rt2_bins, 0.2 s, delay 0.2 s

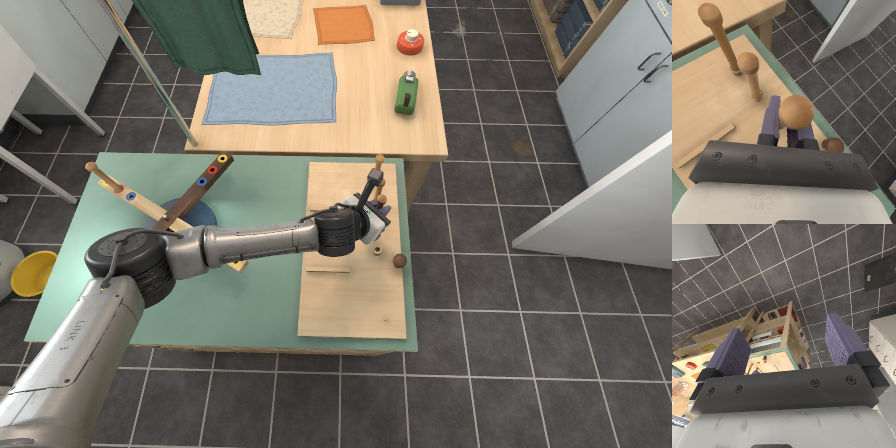R 38 -608 479, 7 -12 -99, -97 20 -10, 94. L 540 -86 105, 58 -56 -59, -70 -71 0, 13. Base. Head 2 66. Camera 219 2 738, 41 1 -91, 3 -100 0

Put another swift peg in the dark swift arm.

0 128 128 128 128 128 128 0 117 163 131 128 128 148 255 128 128 128 128 128
